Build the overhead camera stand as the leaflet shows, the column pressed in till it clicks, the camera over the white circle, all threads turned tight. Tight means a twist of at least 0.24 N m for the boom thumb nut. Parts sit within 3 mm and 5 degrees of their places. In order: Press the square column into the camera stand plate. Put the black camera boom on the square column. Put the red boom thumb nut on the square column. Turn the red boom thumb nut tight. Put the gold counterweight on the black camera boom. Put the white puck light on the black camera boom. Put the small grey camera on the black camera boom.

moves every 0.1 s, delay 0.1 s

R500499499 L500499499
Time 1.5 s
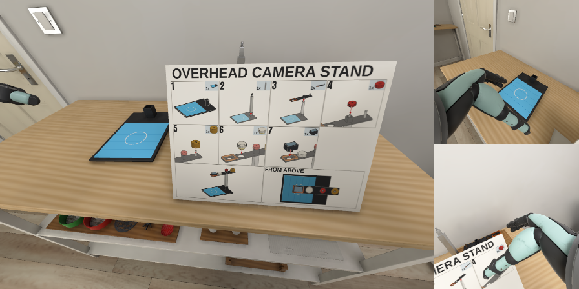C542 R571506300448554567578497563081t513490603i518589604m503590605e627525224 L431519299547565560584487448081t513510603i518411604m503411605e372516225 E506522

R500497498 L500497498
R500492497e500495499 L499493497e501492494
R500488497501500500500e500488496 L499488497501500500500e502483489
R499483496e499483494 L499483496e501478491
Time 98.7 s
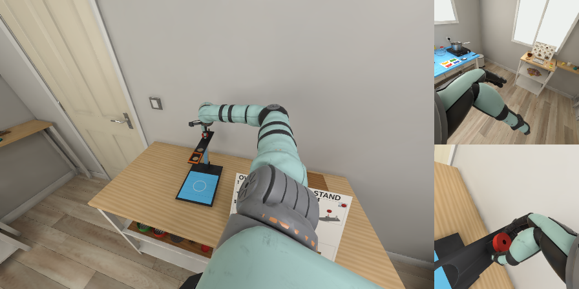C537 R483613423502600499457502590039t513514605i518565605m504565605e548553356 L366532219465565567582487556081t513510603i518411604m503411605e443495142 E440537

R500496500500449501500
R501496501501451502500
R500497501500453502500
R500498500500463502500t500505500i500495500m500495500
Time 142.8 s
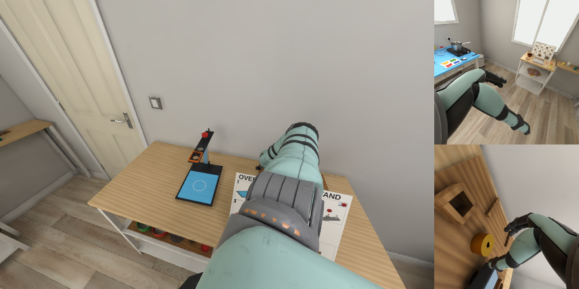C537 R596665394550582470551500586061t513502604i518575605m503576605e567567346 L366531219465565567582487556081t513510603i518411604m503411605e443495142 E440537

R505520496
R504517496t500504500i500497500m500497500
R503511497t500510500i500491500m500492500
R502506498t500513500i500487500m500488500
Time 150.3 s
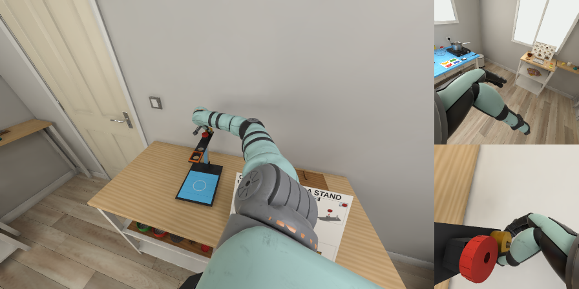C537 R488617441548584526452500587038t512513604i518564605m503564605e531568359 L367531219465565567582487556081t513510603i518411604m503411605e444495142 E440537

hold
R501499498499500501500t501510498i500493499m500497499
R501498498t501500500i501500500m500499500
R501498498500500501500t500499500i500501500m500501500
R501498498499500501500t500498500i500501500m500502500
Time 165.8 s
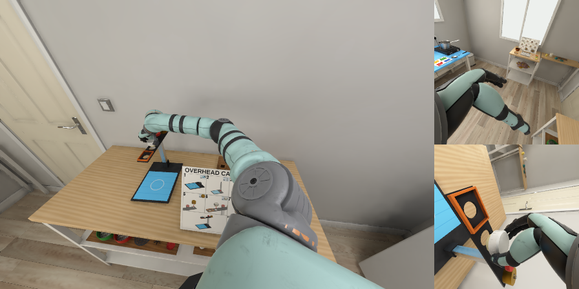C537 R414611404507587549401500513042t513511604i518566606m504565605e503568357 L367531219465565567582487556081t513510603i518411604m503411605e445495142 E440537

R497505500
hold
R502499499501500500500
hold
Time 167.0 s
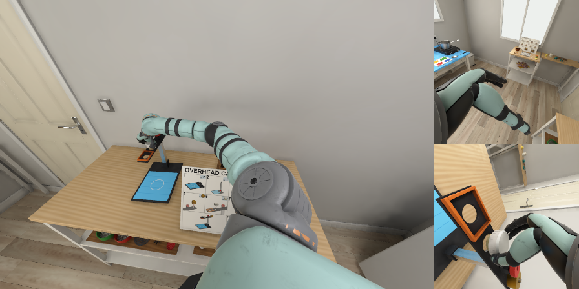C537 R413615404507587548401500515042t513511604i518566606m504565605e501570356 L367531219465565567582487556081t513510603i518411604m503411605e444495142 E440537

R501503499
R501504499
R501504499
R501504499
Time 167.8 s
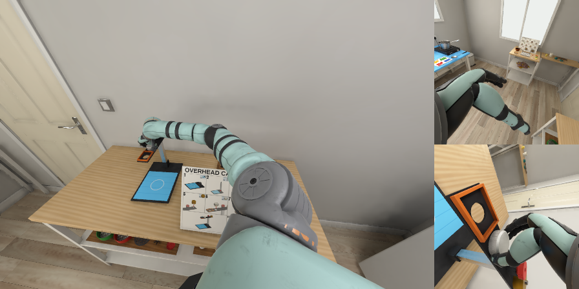C537 R413619404507587548401500514042t512511604i518566606m504565605e501572356 L367531219465565567582487556081t513510603i518411604m503411605e444495142 E440537

hold
R501499500499500500500t500510499i500493499m500497500
R501499500498500500500t500503500i500498500m500499500
R501499500498500500500t500499500i500501500m500501500
Rt500499500i500501500m500501500
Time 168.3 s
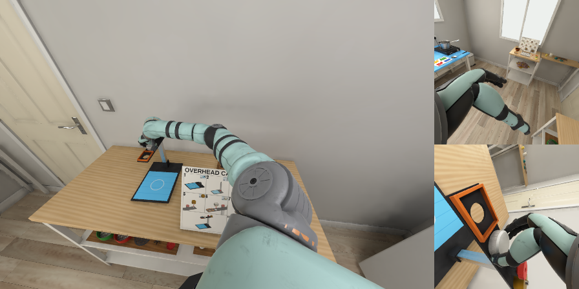C537 R413619404507588546401500514043t512510604i518567606m504565606e500572355 L367531219465565567582487556081t513510603i518411604m503411605e444495142 E440537

R501498499499500501500t500498500i500502500m500502500
R501496499498500501500t500498500i500502500m500503500
R502487496t500495500i500506500m500507500
R505478494499498499500t500498500i500503500m500504500
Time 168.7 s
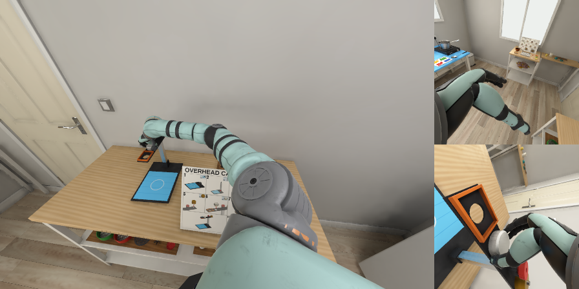C537 R413618404507589544401500514048t512508604i518569606m504568605e501571356 L367531219465565567582487556081t513510603i518411604m503411605e444495142 E440537

R519478493499490496500t500497500i500504500m500505500
R534483492498482493500
R544493493496477490500
R548502496496475489500
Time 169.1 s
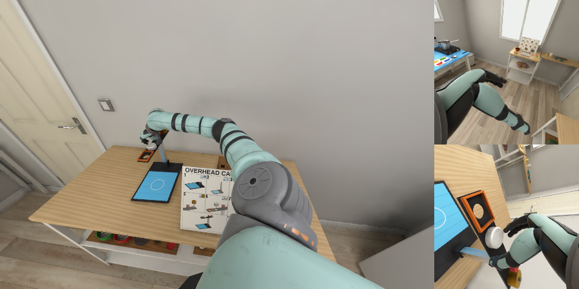C537 R423610401505590544400508496056t512505604i518573606m504573606e514566359 L367531219465565567582487556081t513510603i518411604m503411605e444495142 E440537

R548506497496475489500
R548507498495475489500
R547509497495474489500
R547510497495474489500
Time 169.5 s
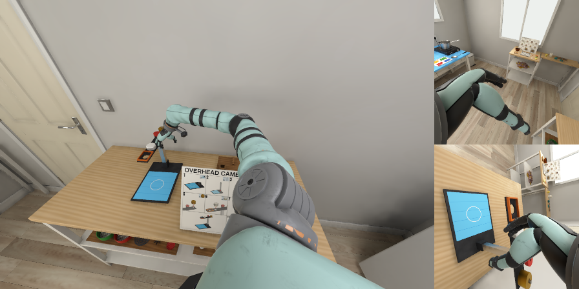C537 R444614400504592540412522458057t512505604i518574606m504574605e526564360 L367531219465565567582487556081t513510603i518411604m503411605e444495142 E440537

R547510497496475489500
R547512496496475489500
R547514496496474488500
R547516497496474488500
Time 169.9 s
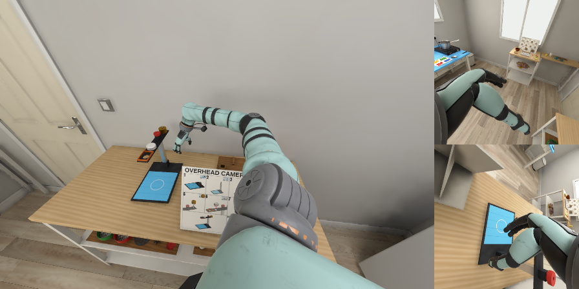C537 R464619398503593536439531427057t512505604i518574606m504574605e533563359 L367531219465565567582487556081t513510603i518411604m503411605e444495142 E440537

R545517497495475488500
R545518497496475488500
R545519497496474489500
R545518496496474489500
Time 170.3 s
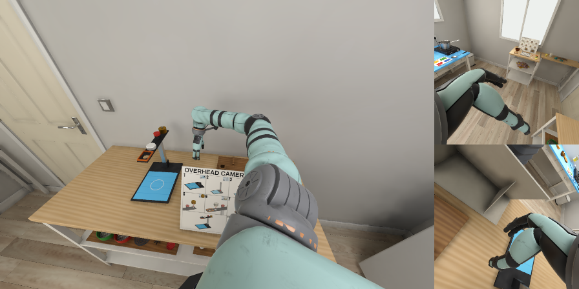C537 R484628397506594532478533408057t512505604i518574606m504574605e537565358 L366531219465565567582487556081t513510603i518411604m503411605e444495142 E440537

R545518496496475488500
R545518496496475488500
R544519496497474489500
R544519496497474489500
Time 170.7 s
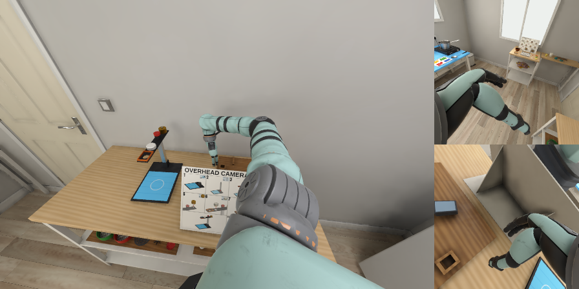C537 R505637396509595529525526407057t512505604i518574606m504574605e541566357 L366531219465565567582487556081t513510603i518411604m503411605e444495142 E440537

R545518496496475488500
R545518496496475489500
R544518496497474489500e514500496
R543518496497475489500
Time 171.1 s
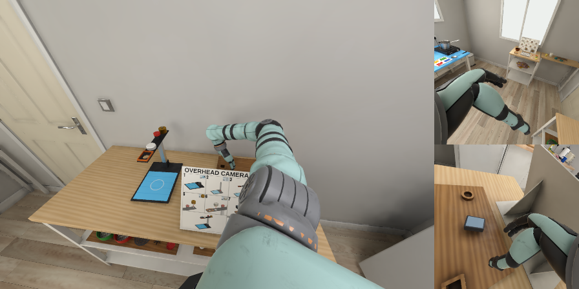C537 R523645395513595528558516420057t512505604i518574606m504574605e547567355 L366531219465565567582487556081t513510603i518411604m503411605e444495142 E440537

R540516496497477490500
R535513496497480491500
R525510497498486494500
R516506498499491496500
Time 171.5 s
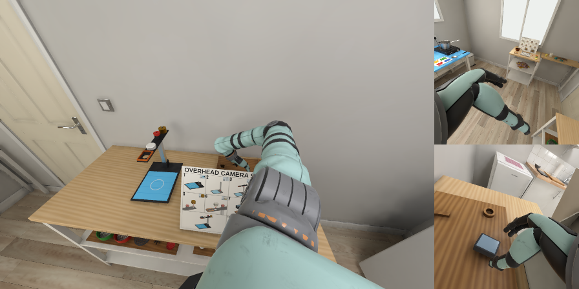C537 R540653393517594528583502445057t512505604i518574606m504574605e552568353 L366530219465565567582487556081t513510603i518411604m503411605e443495142 E440537

R507502498500495498500
R502499499
hold
hold
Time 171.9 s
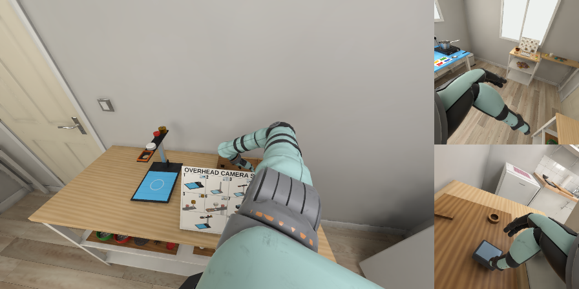C537 R542654393517594529586500449057t512505604i518574606m504574605e553568353 L366530219465565567582487556081t513510603i518411604m503411605e443495142 E440537

hold
hold
Re498497501
Re493490504
Re488487507
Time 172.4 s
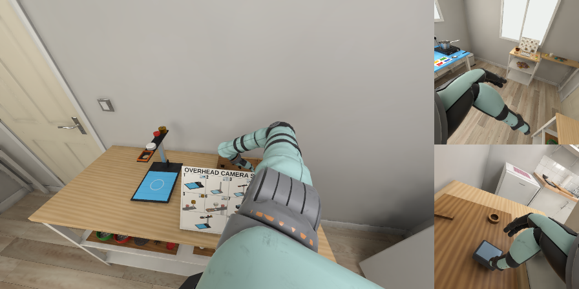C537 R542654393517594529586500449057t512505604i518574606m504574605e552566354 L366531219464565567582488556081t513510603i518411604m503411605e443495142 E440537

R499498499e488486506
Re489487505
Re489490505
Re490492504
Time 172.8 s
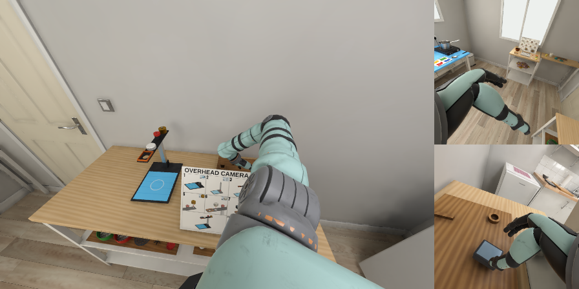C537 R542654393517594529586500449057t512505604i518574606m504574605e547561356 L366531219465565567582487556081t513510603i518411604m503411605e444495142 E440537

Re489490504
hold
Re495498502
hold
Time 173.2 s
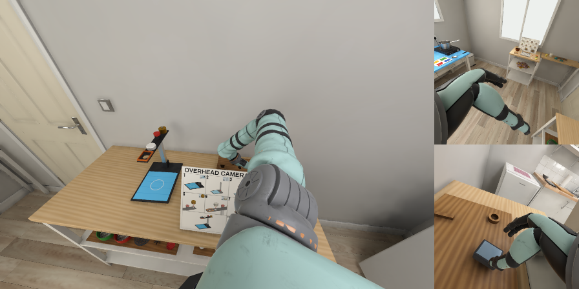C537 R542654393517594529586500448057t512505604i518574606m504574605e544558357 L366531219465565567582487556081t513510603i518411604m503411605e444494142 E440537

hold
hold
R501505500
R502512501
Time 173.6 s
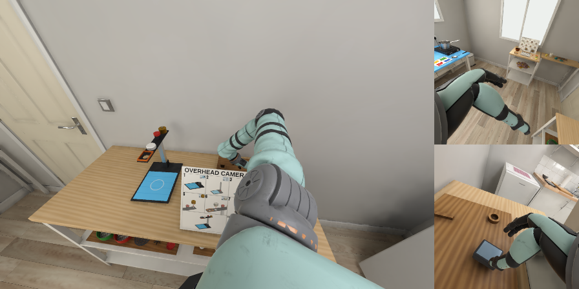C537 R542654393517594529586500448057t512505604i518574606m504574605e543559357 L366531219465565567582487556081t513510603i518411604m503411605e444495142 E440537

R502518502
R502521502
R502521502
R502518502t501504500i500499500m500497500
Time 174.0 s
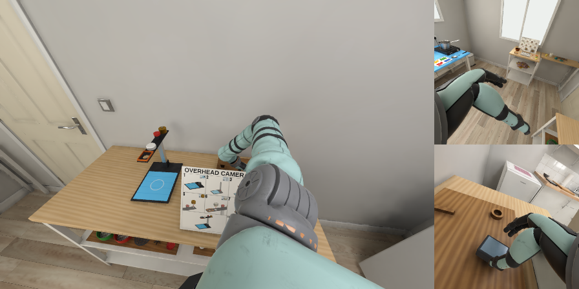C537 R543665395517594529586500448057t512505604i518574606m504574605e540567357 L366531219465565567582487556081t513510603i518411604m503411605e443495142 E440537

R502513501t501510500i500493500m500492500
R501507500t500513500i500490500m500488500
R500502499501500499500t500512500i500490500m500488500
Rt500498500i500488500m500487500
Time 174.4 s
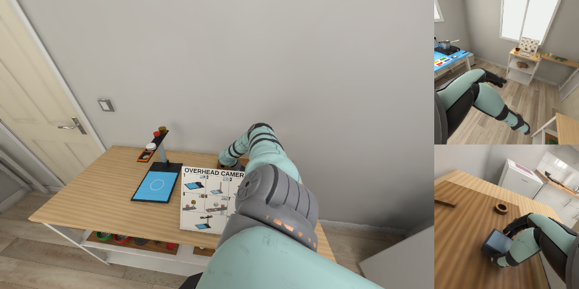C537 R544669396518594529586500448040t513514604i518566606m504565606e538572357 L366531219465565567582487556081t513510603i518411604m503411605e443495142 E440537

Rt500501500i500498499m500499499
Rt500508499i500497499m500499499
Rt500517497i499497498m500500498
Rt500517497i499494499m500497499
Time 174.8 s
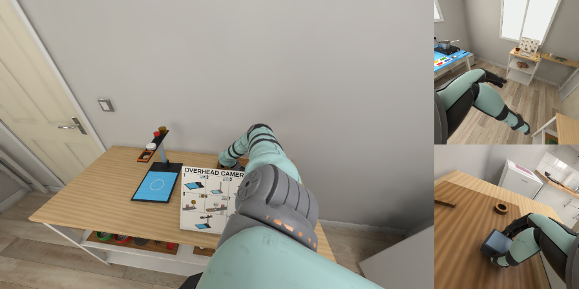C537 R543669396518594529586500448039t513512605i518563605m504564606e538572357 L366531219465565567582487556081t513510603i518411604m503411605e443495142 E440537

Ri499491499m500494499
hold
hold
Rm500494498
R500497499
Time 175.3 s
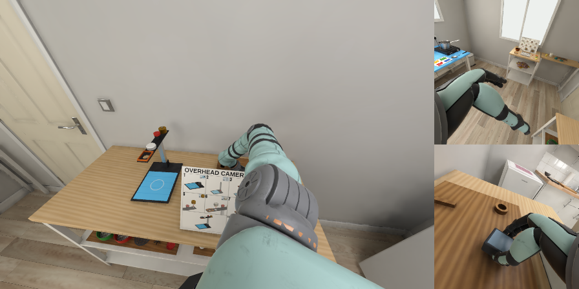C537 R543669396518594529586499448037t513514604i517564606m503564606e538572357 L366531219465565567582487556081t513510603i518411604m503411605e443495142 E440537

R500488499
R498477499500499500500
R489466498500496500500
R478460497500493500500
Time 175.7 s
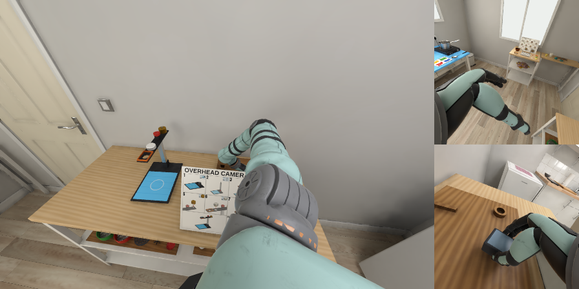C537 R541661395517594530587500451037t513514604i517564606m503564605e541564357 L366531219464565567582488556081t513510603i518411604m503411605e443494142 E440537

R464463496500488500500
R452470495499484500500
R447473495499483500500
R446475495500483500500e480493505
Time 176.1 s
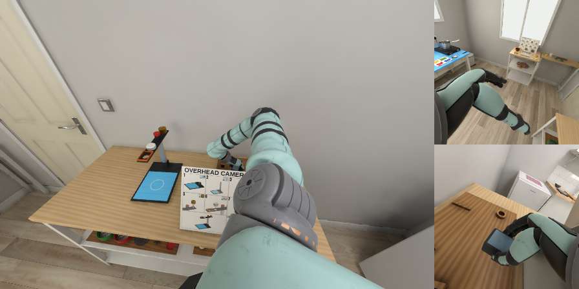C537 R519646394509594533597500474037t513514604i517564606m503564605e538557359 L366531219464565567582487556081t513510603i518411604m503411605e444494142 E440537

R446475496500483500500
R446474495500483500500
R447474494500483500500
R448474495500483500500
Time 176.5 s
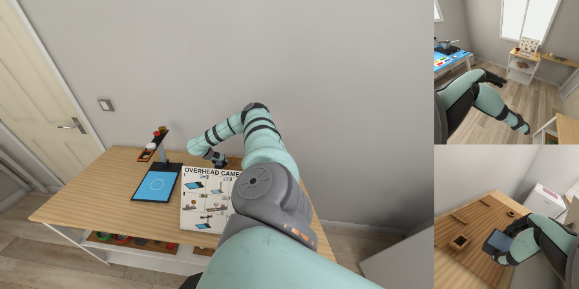C537 R498636392501594534600500497037t513514604i517564606m503564605e530554360 L367530219465565567582487556081t513510603i518411604m503411605e444494142 E440537

R448474495500482500500
R448475495500482500500
R452476495500484500500
R459479496501487501500
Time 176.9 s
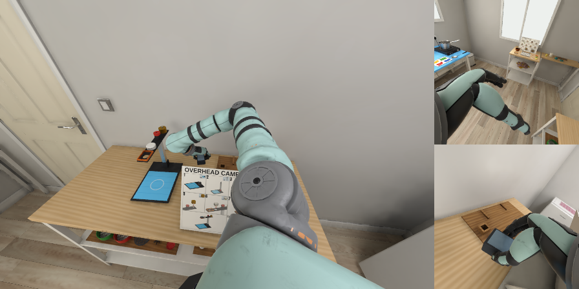C537 R475626391493594532597499523037t513514604i517564606m503564605e519553361 L367530219465565567582487556081t513510603i518411604m503411605e444494142 E440537

R470484496501490501500
R481489497500493500500
R492494498
R499497499
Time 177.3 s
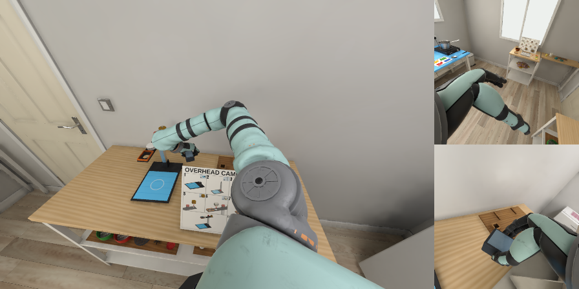C537 R465621390489594532594499534037t513514604i517564606m503564605e514553360 L367530219465565567582487556081t513510603i518411604m503411605e444495142 E440537

hold
hold
hold
R500498499
B502501499
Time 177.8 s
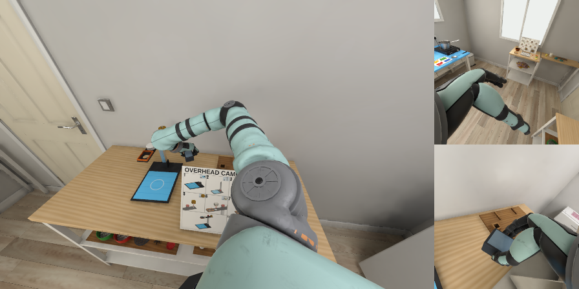C537 R465621390489594532594499533037t513514604i517564606m503564605e514553360 L367530219465565567582487556081t513510603i518411604m503411605e444495142 E440537

B507506494
B515512487
B523517481
B530523476
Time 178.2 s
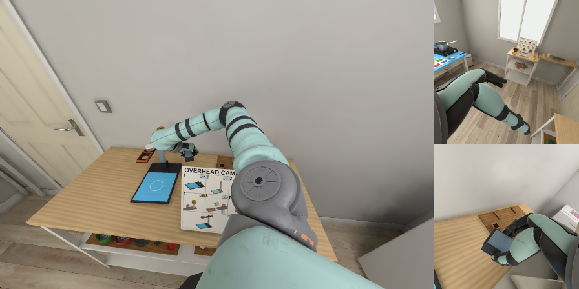C537 R463621390489594532594500533037t513514604i517564606m503564605e510553360 L366529219464565567582488556081t513510603i518411604m503411605e441495142 E440537

B536528470
B542531465
B547535461
B551537459
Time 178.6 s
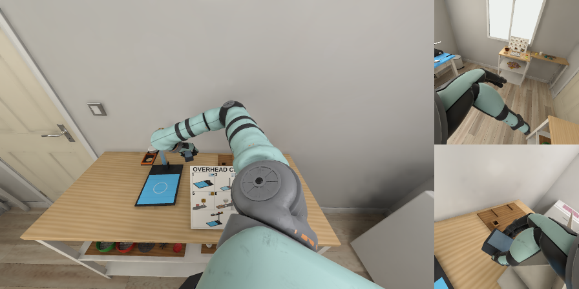C537 R464621390489594532594499533037t513514604i517564606m503564605e513553361 L366530219464565567582487556081t513510603i518411604m503411605e443495142 E440537

B553539457
B554540456
Rt499514498i501491498 B554539456
B553538457
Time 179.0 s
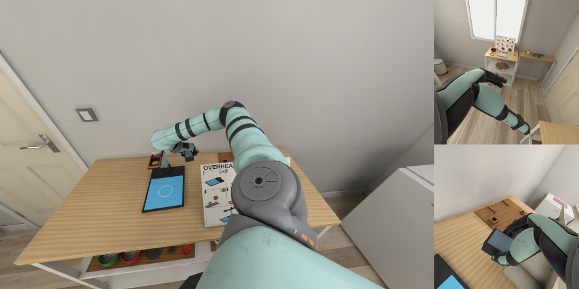C537 R465621390489594532594499533037t512514604i518563605m503564605e515553362 L367531219465565567582487556081t513510603i518411604m503411605e449494142 E440537

B549536459
B545534462
Rt502515498i499493499 B541530467
B535526472
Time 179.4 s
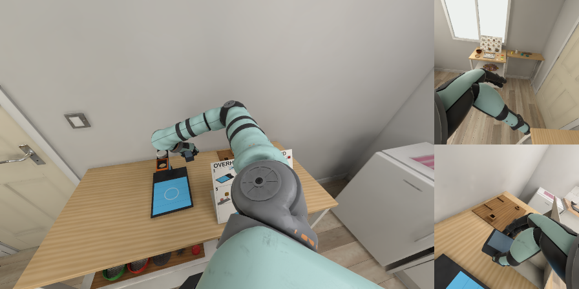C537 R465621390490594532594499533037t511514604i518563605m503564605e516553361 L367531219465565567582487556081t513510603i518411604m503411605e446495142 E440537

B528521477
B521516483
B513510489
hold
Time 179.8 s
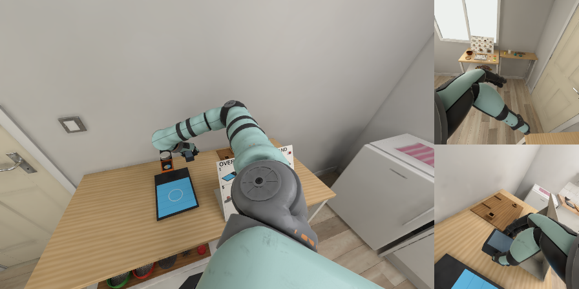C537 R466621390490594532594499533037t511514605i518563605m503564605e517553360 L367531219465565567582487556081t513510603i518411604m503411605e447495142 E440537

hold
Rt503515497
hold
hold
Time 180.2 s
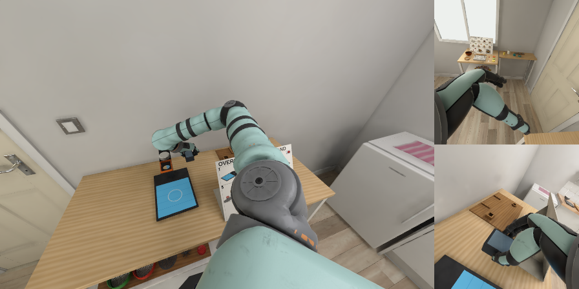C537 R464621390489594532594500533037t513514604i518564605m503564605e513553360 L367530219464565567582488556081t513510603i518411604m503411605e443495142 E440537

hold
hold
hold
hold
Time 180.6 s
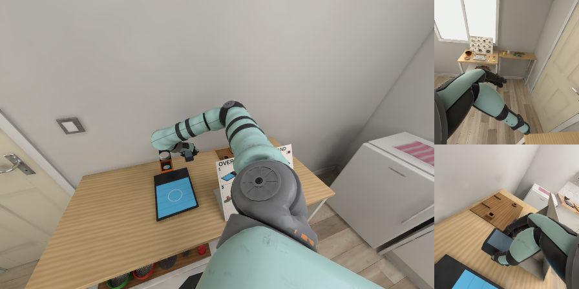C537 R465622390490594532594499533037t513514604i518564605m503564605e514553360 L367531219465565567582487556081t513510603i518411604m503411605e445494142 E440537

hold
R498489495
R492478491t500514497i500491498m500495499
R486467486
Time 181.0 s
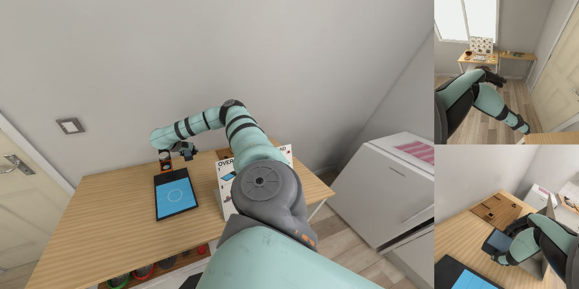C537 R463617388489594532594500534037t513514604i518564605m503564605e512551360 L367530219464565567582488556081t513510603i518411604m503411605e444494142 E440537

R481459480
R474462472500499500500
R469473467
R469493466
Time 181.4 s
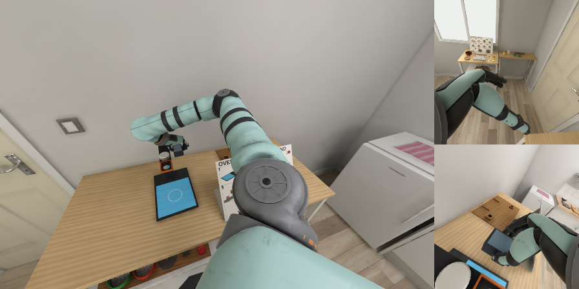C537 R452603378488594532594500534037t512514604i518563605m503564605e504542358 L367530219465565567582487556081t513510603i518411604m503411605e444494142 E440537

R471511470500500500500
R481517481
R492515490
R499508496
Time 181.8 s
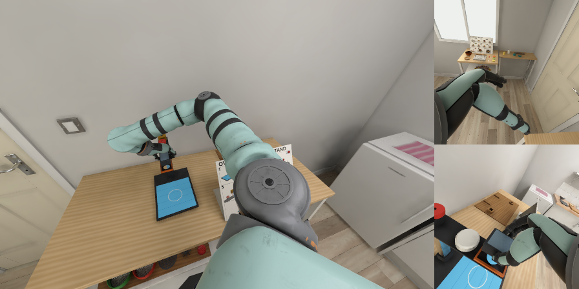C537 R443610369489594532594499534037t512514604i518563605m503564605e494545355 L367531219465565567582487556081t513510603i518411604m503411605e445495142 E440537

hold
hold
hold
R500499499
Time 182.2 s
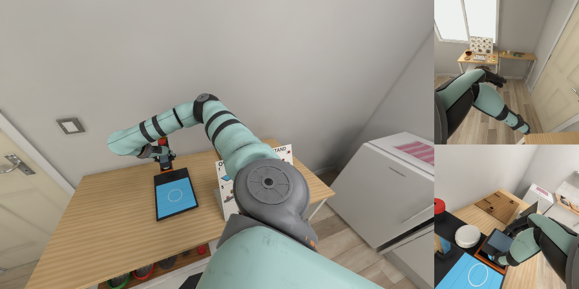C537 R443610369489594532594500534037t512514604i518563605m503564605e493546355 L367530219465565567582487556081t513510603i518411604m503411605e444495142 E440537

R500501500
R501502501500500501500t502515498i500492499
R501503501
R502503500
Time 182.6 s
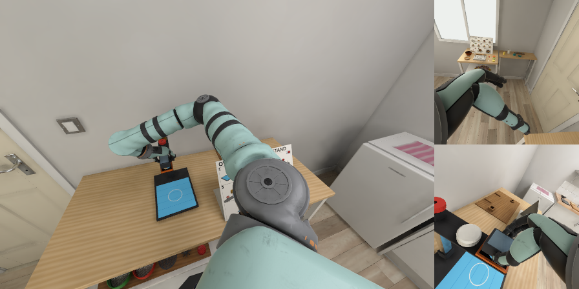C537 R443612369488594532594500534037t513514604i518564605m503564605e494547355 L367530219465565567582487556081t513510603i518411604m503411605e444495142 E440537

R502502499
R501502499
R501503499
R501503499
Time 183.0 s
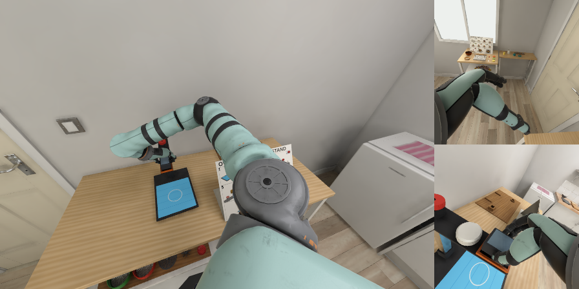C537 R443614369488594532594501534037t513514604i518564605m503564605e493548355 L367530219465565567582487556081t513510603i518411604m503411605e444495142 E440537

R501503500
R501503500
R501498500
hold
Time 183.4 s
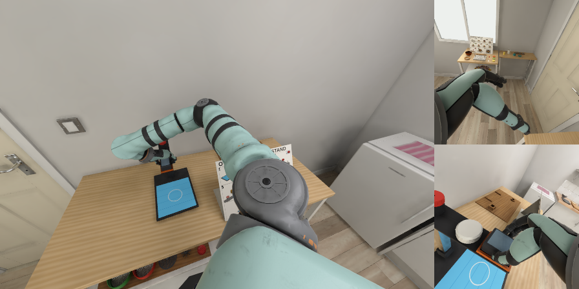C537 R443614369488594532594501534037t513514605i518564605m503564605e493549355 L367530219465565567582487556081t513510603i518411604m503411605e444495142 E440537

hold
hold
hold
hold
R501494499
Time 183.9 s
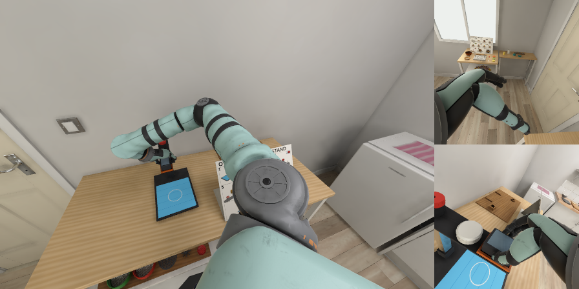C537 R443614369488594532594501534037t513514605i518564605m503564605e493549355 L367530219465565567582487556081t513510603i518411604m503411605e444495142 E440537

R501490499
R501488499
R501489499
R501493499
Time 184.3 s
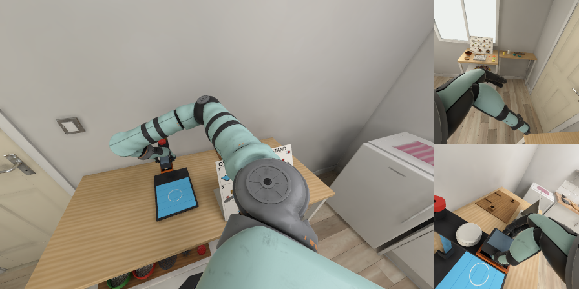C537 R443610369488594532594501534037t513514605i518564605m503564605e494546355 L367530219465565567582487556081t513510603i518411604m503411605e444495142 E440537

hold
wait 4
R502499499
hold
hold
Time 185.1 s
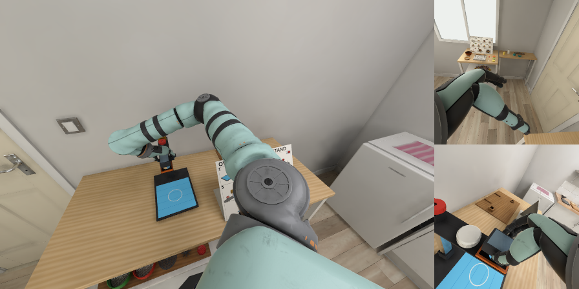C537 R443610369488594532594501534037t513514605i518564605m503564605e494546355 L367530219465565567582487556081t513510603i518411604m503411605e444495142 E440537

hold
R501499499500499500500
R501501499
R501503499500499500500
R501503499500499500500
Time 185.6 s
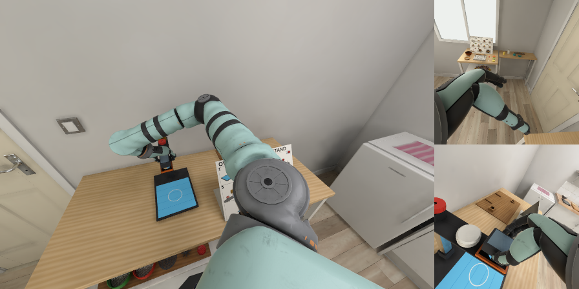C537 R443611369488594532594500535037t513514605i518564605m503564605e494547355 L367530219465565567582487556081t513510603i518411604m503411605e444495142 E440537

R501502499
R501502499
R501503499
R501503499
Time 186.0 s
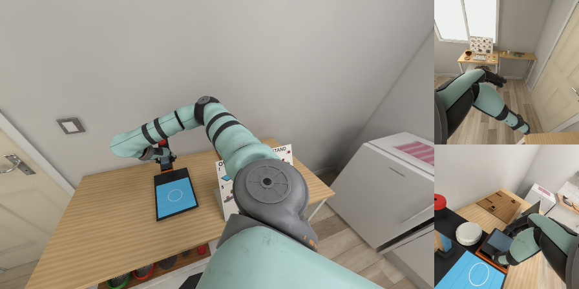C537 R443613369487594532593500536037t513514605i518564605m503564605e494548355 L367530219465565567582487556081t513510603i518411604m503411605e444495142 E440537

R501503499
R501503500
R501503500
R501502499
